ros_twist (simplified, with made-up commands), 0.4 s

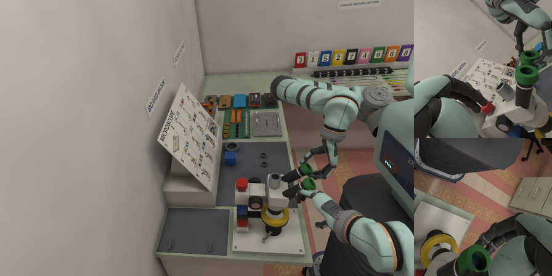R 361 -28 1103, 72 -15 -68, -49 60 -64, 28, tips 12 18 104, 19 59 105, 4 59 105. L 417 134 1125, 20 -42 -88, -36 81 -47, 54, tips 12 -6 105, 17 -73 105, 3 -73 105. Base. Camera 623 505 1681, 3 -79 -62, -99 5 -12

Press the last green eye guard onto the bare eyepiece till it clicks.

right_twist: {linear: {x: 0.007, y: 0.000, z: -0.009}, angular: {x: 0.00, y: 0.00, z: 0.00}}
right_gripper: {position: 0.013}
right_thumb: {thumb_x: 0.000, thumb_y: 0.000, thumb_z: 0.000}
right_index: {index_x: 0.000, index_y: 0.000, index_z: 0.000}
right_middle: {middle_x: 0.000, middle_y: 0.000, middle_z: 0.000}
left_twist: {linear: {x: -0.001, y: 0.001, z: 0.000}, angular: {x: 0.00, y: 0.00, z: 0.00}}
left_gripper: {position: 0.054}
left_thumb: {thumb_x: 0.000, thumb_y: 0.000, thumb_z: 0.000}
left_index: {index_x: 0.000, index_y: 0.000, index_z: 0.000}
left_middle: {middle_x: 0.000, middle_y: 0.000, middle_z: 0.000}
cmd_vel: {linear: {x: 0.000, y: 0.000}, angular: {z: 0.000}}
